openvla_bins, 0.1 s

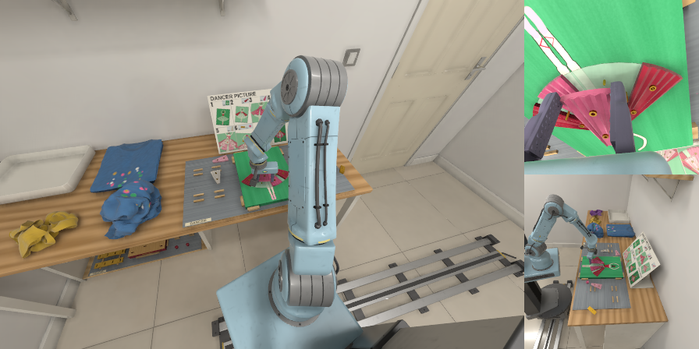R -15 21 784, 1 68 73, -100 3 -2, 52. Base. Camera 665, 0 -68 -73

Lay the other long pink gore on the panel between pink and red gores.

125 130 128 127 129 130 175 128 128 128
